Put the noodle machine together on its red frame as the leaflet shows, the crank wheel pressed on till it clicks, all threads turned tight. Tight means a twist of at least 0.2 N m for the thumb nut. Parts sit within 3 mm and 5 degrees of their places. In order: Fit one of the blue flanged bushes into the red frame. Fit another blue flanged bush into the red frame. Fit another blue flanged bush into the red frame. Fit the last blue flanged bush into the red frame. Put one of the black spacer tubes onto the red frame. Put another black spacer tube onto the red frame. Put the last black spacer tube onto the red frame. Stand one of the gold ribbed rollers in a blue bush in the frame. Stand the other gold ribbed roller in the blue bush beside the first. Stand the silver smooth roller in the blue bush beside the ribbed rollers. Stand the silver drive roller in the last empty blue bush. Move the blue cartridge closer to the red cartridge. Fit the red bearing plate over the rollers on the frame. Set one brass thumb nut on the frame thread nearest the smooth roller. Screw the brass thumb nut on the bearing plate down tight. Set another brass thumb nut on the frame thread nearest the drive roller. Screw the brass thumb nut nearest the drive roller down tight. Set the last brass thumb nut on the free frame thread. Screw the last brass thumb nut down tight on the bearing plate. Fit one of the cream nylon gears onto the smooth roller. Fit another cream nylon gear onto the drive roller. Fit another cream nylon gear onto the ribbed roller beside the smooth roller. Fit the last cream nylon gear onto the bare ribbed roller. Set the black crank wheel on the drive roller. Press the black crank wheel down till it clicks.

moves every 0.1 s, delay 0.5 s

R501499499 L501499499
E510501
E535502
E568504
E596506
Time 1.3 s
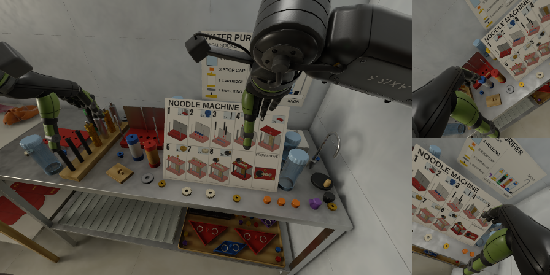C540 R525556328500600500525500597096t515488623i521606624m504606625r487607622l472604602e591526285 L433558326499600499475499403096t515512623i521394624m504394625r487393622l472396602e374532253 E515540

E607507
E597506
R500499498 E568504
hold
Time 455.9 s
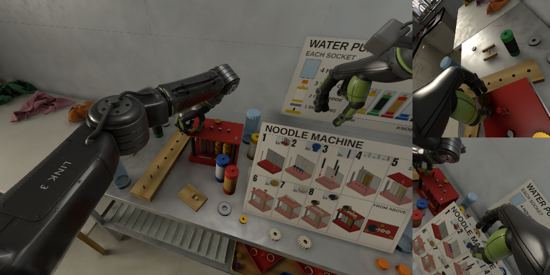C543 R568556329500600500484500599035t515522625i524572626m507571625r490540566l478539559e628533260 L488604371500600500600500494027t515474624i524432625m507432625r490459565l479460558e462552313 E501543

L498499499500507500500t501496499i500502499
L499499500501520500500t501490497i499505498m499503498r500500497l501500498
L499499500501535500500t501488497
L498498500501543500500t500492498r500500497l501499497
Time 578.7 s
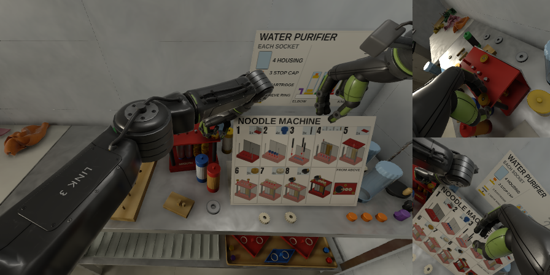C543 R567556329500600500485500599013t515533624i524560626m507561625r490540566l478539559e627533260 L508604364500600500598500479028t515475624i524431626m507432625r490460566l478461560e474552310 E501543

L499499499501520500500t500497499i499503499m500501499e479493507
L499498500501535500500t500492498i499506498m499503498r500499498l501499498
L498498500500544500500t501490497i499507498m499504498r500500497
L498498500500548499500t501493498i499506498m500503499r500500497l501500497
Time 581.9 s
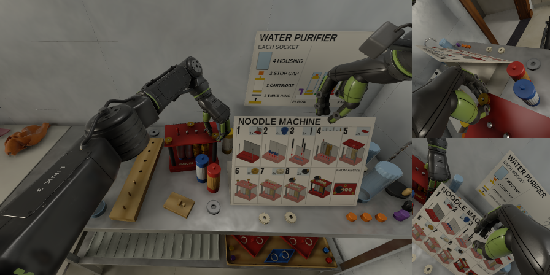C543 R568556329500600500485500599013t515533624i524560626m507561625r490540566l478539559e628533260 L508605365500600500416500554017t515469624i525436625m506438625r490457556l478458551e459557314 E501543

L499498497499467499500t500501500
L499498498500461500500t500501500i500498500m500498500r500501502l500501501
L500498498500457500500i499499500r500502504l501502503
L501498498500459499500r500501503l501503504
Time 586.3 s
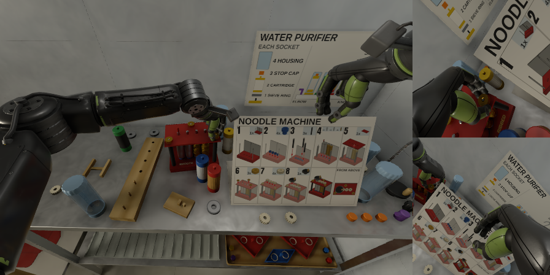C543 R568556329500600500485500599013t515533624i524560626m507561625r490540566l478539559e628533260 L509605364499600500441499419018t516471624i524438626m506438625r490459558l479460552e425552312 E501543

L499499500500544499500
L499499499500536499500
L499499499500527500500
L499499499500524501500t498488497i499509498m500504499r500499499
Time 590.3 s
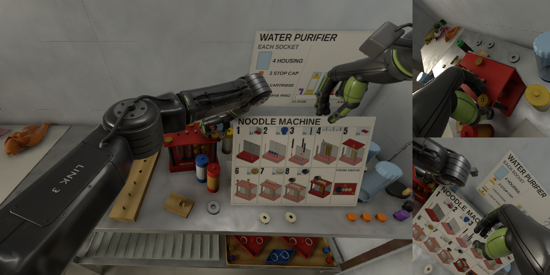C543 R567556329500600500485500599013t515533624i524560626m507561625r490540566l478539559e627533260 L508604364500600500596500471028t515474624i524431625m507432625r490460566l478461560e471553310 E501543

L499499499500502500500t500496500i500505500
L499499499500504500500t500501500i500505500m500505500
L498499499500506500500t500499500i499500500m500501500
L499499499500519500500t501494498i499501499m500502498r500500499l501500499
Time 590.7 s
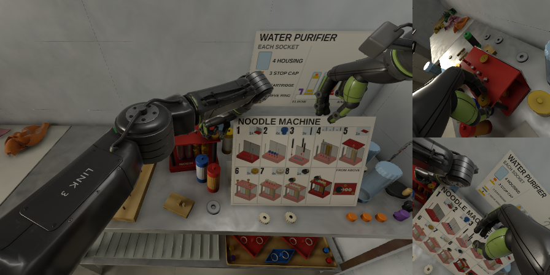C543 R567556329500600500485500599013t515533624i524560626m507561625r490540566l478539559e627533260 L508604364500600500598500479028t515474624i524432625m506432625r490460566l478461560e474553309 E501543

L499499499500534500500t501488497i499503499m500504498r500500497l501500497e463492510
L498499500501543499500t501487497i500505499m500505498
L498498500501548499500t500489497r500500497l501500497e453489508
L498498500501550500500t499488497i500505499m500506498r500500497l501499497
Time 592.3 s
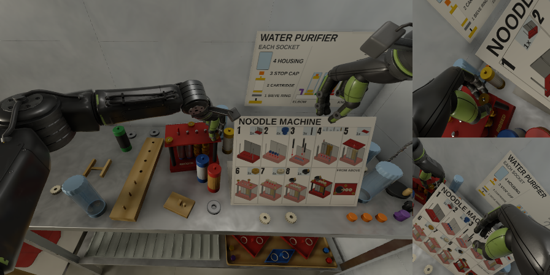C543 R568556329500600500485500599013t515533624i524560626m507561625r490540566l478539559e628533260 L508605364499600500444499417017t518470624i524436625m505440624r490459557l479460552e426549312 E501543

L501499496500546500500t497489497i499510498m500501500
L500499495500539499500
L499500495500531500500t501490498i499510497
L498500496500525501500t504490498
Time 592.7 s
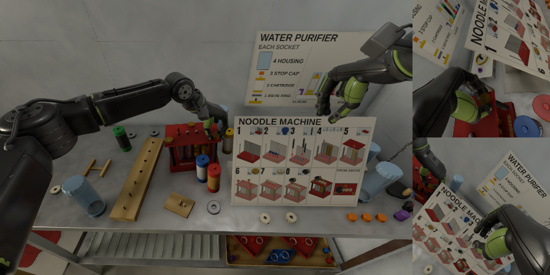C543 R568556329500600500485500599013t515533624i524560626m507561625r490540566l478539559e628533260 L508605364500600499408499461017t519470624i524436625m506440624r490458556l478459551e425556312 E501543

L498500497500524501500
L498500496500520501500t503488497i498510497
hold
L497500495
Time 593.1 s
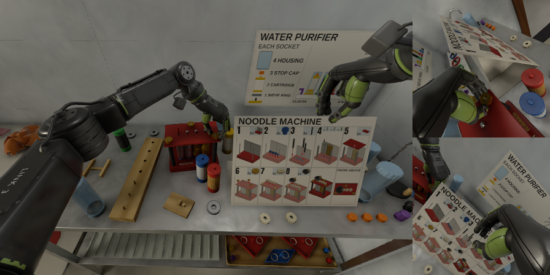C543 R568556329500600500485500599013t515533624i524560626m507561625r490540566l478539559e628533259 L509604365501600500402501520015t510468623i524436626m506441624r490457556l478458551e439559314 E501543

L496500495500501501500
hold
Lt500493498i499506498
Lt500499500i500501500m500501500
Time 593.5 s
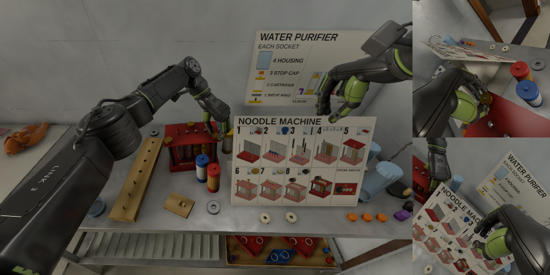C543 R568556329500600500485500599013t515533624i524560626m507561625r490540566l478539559e628533259 L509604365501600500414501551014t514468624i524435626m506442624r490457556l478458551e457557313 E501543

Lt500502500i500498500m500498500
Lt500504500i500496500m500495500
Lt500508500i500492500m500488501r500501502l500501501
L497500495t501509500i500494500m501485501r500501504l500501503
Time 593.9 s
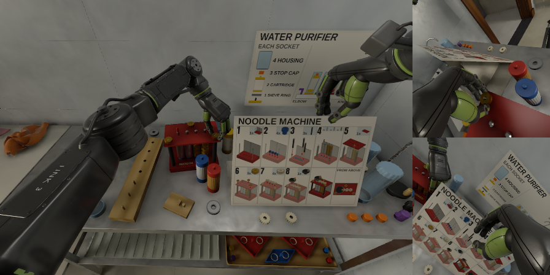C543 R567556329500600500485500599013t515533624i524560626m507561625r490540566l478539559e627533259 L509604365501600501415501553015t514468624i524435626m506442624r490457556l478458551e458556313 E501543

Lt502509500i500498500m501489501r500503505l501502506
Lm501497501r500501506l501501504
hold
Lr500499503l500500502
L497499496500499501500r500500502
L494498490500496501500r500500502
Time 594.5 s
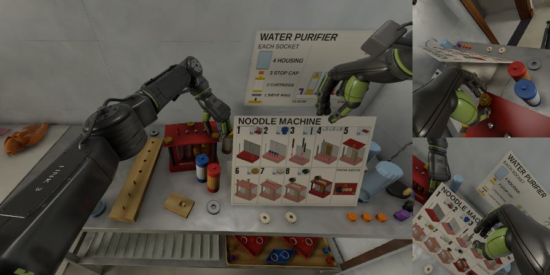C543 R567556329500600500485500599013t515533624i524560626m507561625r490540566l478539559e628533260 L508604364501600500416501554031t514476624i524428626m505432625r490458558l478459552e458557314 E501543

L491497485500494501500t500499501r500500502l500500502e458504503
L490496482500494501500t500497501e459500500
L491496482500494501500t500497500l501500501
L491496480500493502500
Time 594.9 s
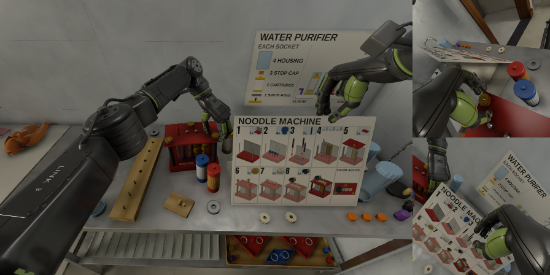C543 R568556329500600500485500599013t515533624i524560626m507561625r490540566l478539559e628533260 L508604364500600500416500554036t515480624i524428626m506428626r490459563l478460556e458557314 E501543

L487492475501489502500l501501501
L481491469501485503500
L477489467500484503500
L477487467500484503500
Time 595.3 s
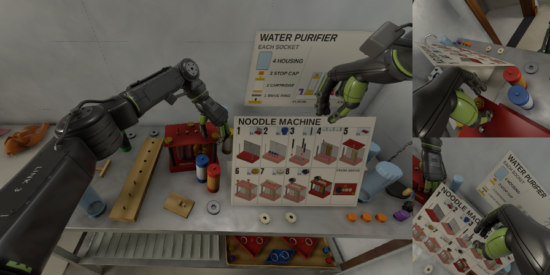C543 R567556329500600500485500599013t515533624i524560626m507561625r490540566l478539559e628533260 L506604359498600500412498548036t515480625i524428626m506428626r490459566l478460559e443558314 E501543

L477486469501484503500
L478485472501484504500
L477483475502484504500
L477482478502484503500e473482482
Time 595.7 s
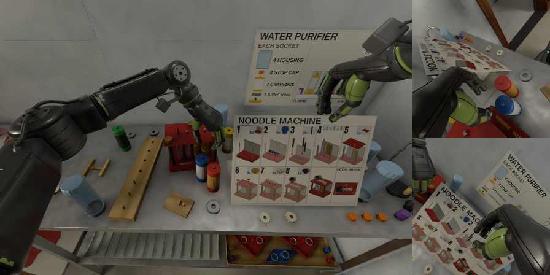C543 R568556329500600500485500599013t515533624i524560626m507561625r490540566l478539559e627533260 L500601349494600501406494533034t516478624i524428626m506428626r490459566l479461560e424556311 E501543

L476482480502484503500e473482480
L476481481502484502500
L476481483502484502500
L476479485502484502500
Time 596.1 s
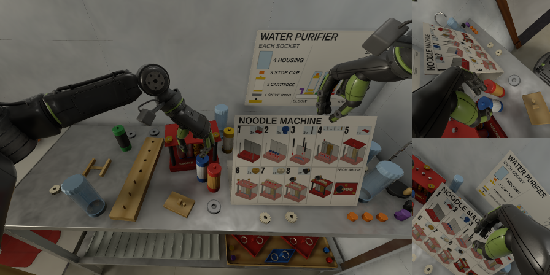C543 R568556329500600500485500599013t515533624i524560626m507561625r490540566l478539559e628533260 L491596337489599501401489509034t516478624i524428626m506428626r490459566l479461560e408552305 E501543

L476479487502483502500
L476479488503483502500
L477479490503484502500
L478480492503484501500
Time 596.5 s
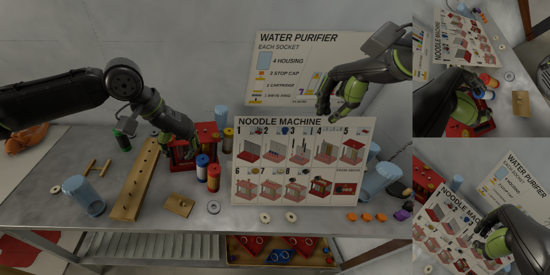C543 R568556329500600500485500599013t515533624i524560626m507561625r490540566l478539559e628533260 L481589328485599501402485485034t516478624i524428626m506428626r490459566l479461560e396545296 E501543

L478479493503484501500
L478479494503484501500
L479480495503484500500
L480481496503484500500e492491484
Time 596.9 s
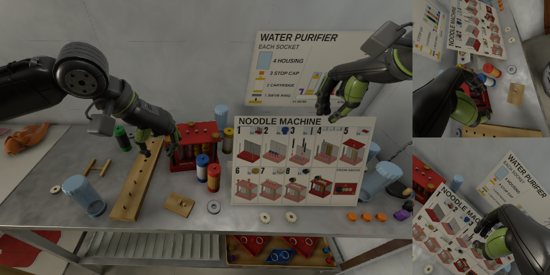C543 R568556329500600500485500599013t515533624i524560626m507561625r490540566l478539559e628533260 L470580323482598501410484460034t516478624i524428626m506428626r490459566l479461560e388540287 E501543

L481481498503484500500
L482482499503484500500
L483483499503484499500
L483483500503484499500
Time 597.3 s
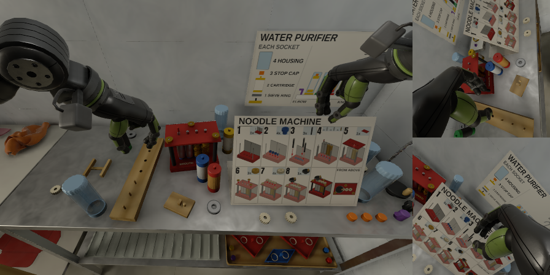C543 R568556329500600500485500599013t515533624i524560626m507561625r490540566l478539559e628533260 L461571320480598501422485439034t516478624i524428626m506428626r490459566l479461560e382537279 E501543

L483484501503483499500
L484485502503483499500
L486486503503484498500
L486486505502485497500
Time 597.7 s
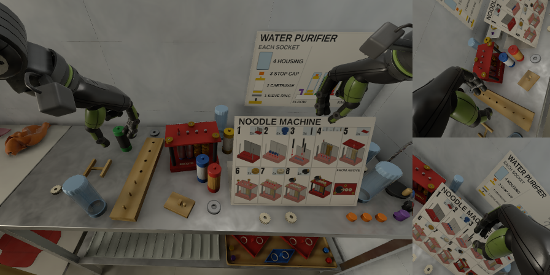C543 R568556330500600500485500599013t515533624i524560626m507561625r490540566l478539559e628533260 L453564319481598501439489422034t516478624i524428626m506428626r490459566l479461560e379535273 E501543

L480485511501488495500
L478487517501492492500
L487503522500494490500
L499517522500496490500
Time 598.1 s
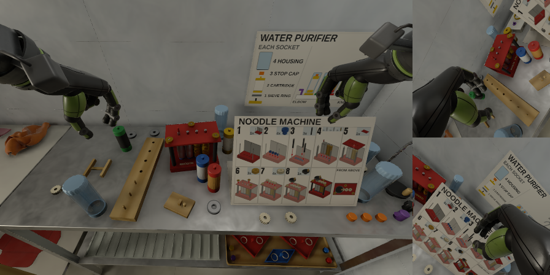C543 R568556330500600500485500599013t515533624i524560626m507561625r490540566l478539559e628533260 L446557320482598501460494408034t516478624i524428626m506428626r490459566l479461560e378533270 E501543

L503515514500498493500
L502505504
hold
hold
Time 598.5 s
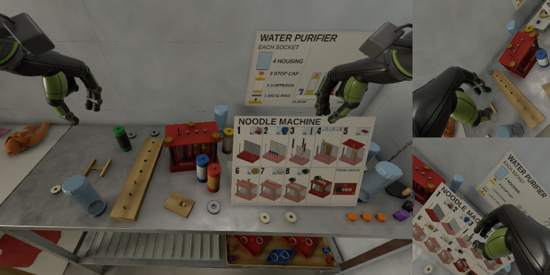C543 R568556330500600500485500599013t515533624i524560626m507561625r490540566l478539559e628533260 L438552325490600500477498403034t516478624i524428626m506428626r490459566l479461560e376534267 E501543

hold
hold
L500499500
L501499500
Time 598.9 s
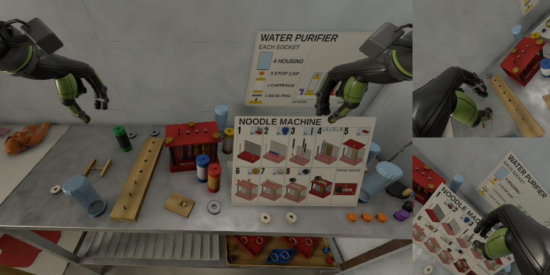C543 R568556330500600500485500599013t515533624i524560626m507561625r490540566l478539559e628533260 L439557332500600500481500402034t516478624i524428626m506428626r490459566l479461560e376538267 E501543

hold
hold
R498498500t500499500i500502500m500501500
R490491504500501500500t500489500i500511500m500511500
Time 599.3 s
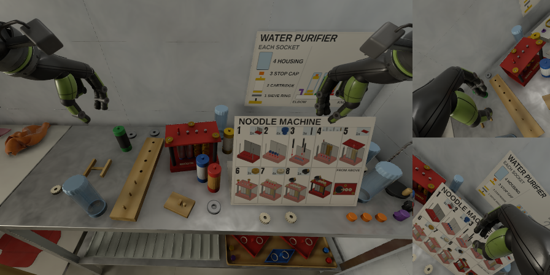C543 R568556330500600500485500599013t515533624i524560626m507561625r490540566l478539559e628533260 L439557332500600500481500402034t516478624i524428626m506428626r490459566l479461560e376538267 E501543

R480486510500503500500
R468495518500507500500
R459509523500511500500
R455517525500513500500
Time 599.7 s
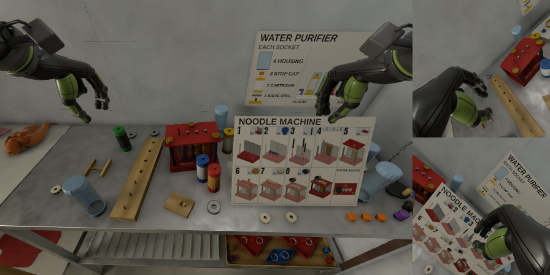C543 R568556330500600500485500599013t515533624i524560626m507561625r490540566l478539559e628533260 L439557332500600500481500402034t516478624i524428626m506428626r490459566l479461560e376538267 E501543

R455517525501513500500e462483539
R456517524501513500500e458485537
R457517524501513500500e455490536
R456517524501513501500e451494535
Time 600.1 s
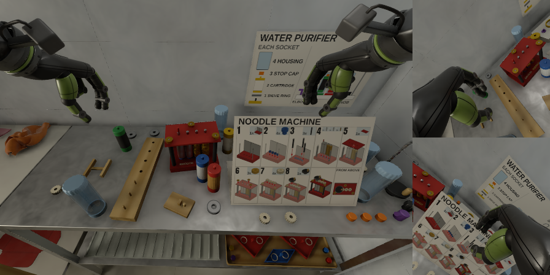C543 R560553334500600500490500599033t515523624i524570626m507571625r490540566l478539559e623527268 L439557332500600500481500402034t516478624i524428626m506428626r490459566l479461560e376538268 E501543

R456517525501512501500
R458519524500512500500
R460523523500512500500
R465531519501510501500
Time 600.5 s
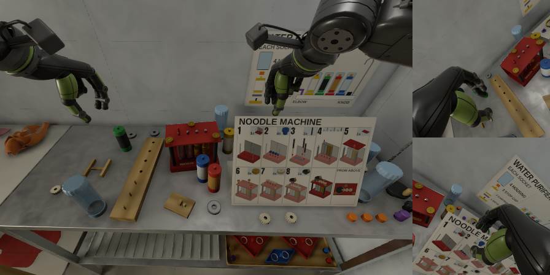C543 R541561345501600500509500600034t515522624i524571626m507571625r490540566l478539559e607520285 L439557332500600500481500402034t516478624i524428626m506428626r490459566l479461560e376538267 E501543

R473538515501506501500e465518517
R484543509e478520513
R493543504e488521510
R498538501
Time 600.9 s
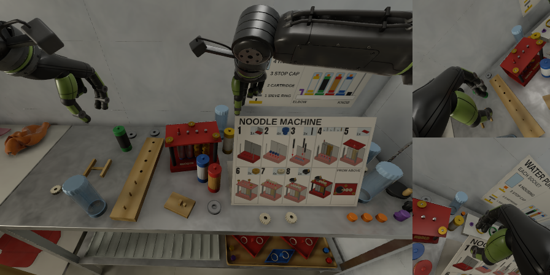C543 R522569357501600500528500596034t515522624i524571626m507571625r490540566l478539559e585519299 L439557332500600500481500402034t516478624i524428626m506428626r490459566l479461560e376538267 E501543

R500529499
R501515498
R501505498
hold
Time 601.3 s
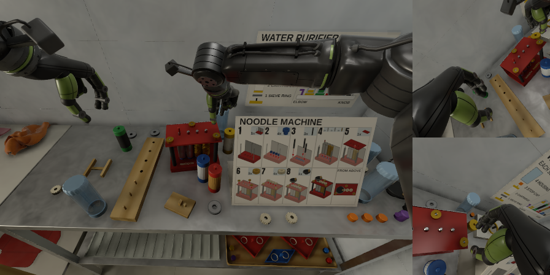C543 R510585364500600500537500593034t515522624i524571626m507571625r490540566l478539559e570527307 L439557331500600500481500402034t516478624i524428626m506428626r490459566l479461560e377538267 E501543

R501499499
hold
hold
R502498499
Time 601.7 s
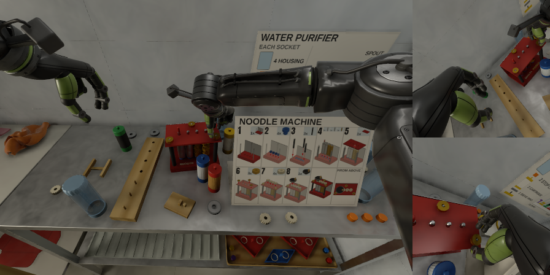C543 R509598364500600500537500593034t515522624i524571626m507571625r490540566l478539559e568533309 L439557331500600500481500402034t516478624i524428626m506428626r490459566l479461560e376538267 E501543

R503498499
hold
hold
hold
R505505500t500501500i500499500m500499500
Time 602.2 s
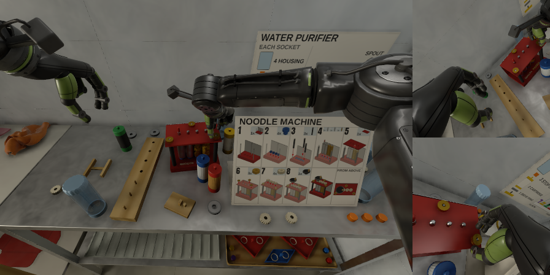C543 R509598364500600500537500593034t515522624i524571626m507571625r490540566l478539559e568533309 L439557331500600500481500402034t516478624i524428626m506428626r490459566l479461560e376538267 E501543

R509510501500501500500
R508511500
R504509499
R501507498
R500504499
